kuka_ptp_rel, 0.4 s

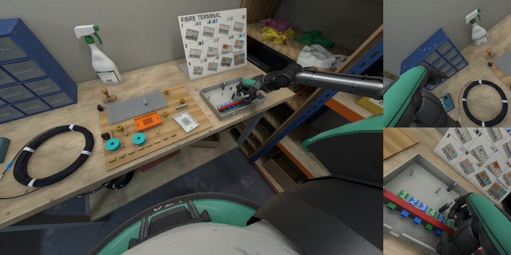R joints 57 90 -73 109 71 -34 20, 467 -405 939, 5 2 -100, 99 13 5, 14, tips 17 26 107, 17 67 108, 7 44 74, -10 40 66, -21 39 60. L joints 95 86 -42 117 89 -105 37, 361 378 1302, 0 -1 -100, -99 -16 0, 96, tips 15 12 123, 21 -106 124, 4 -106 125, -13 -107 122, -28 -104 102. Torso joints 319. Base. Head -18 52. Camera 95 -23 1364, 54 -19 -82, -30 -95 2

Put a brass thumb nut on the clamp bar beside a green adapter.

R: PTP_REL {A1 1.96, A2 1.86, A3 2.94, A4 1.87, A5 3.82, A6 -4.24, A7 -2.02}
R: GRIP(16.1)
R: SET_thumb({thumb_x 0.4, thumb_y 0.2, thumb_z -1.4})
L: PTP_REL {A1 0.00, A2 0.11, A3 0.02, A4 0.03, A5 0.07, A6 0.03, A7 -0.03}
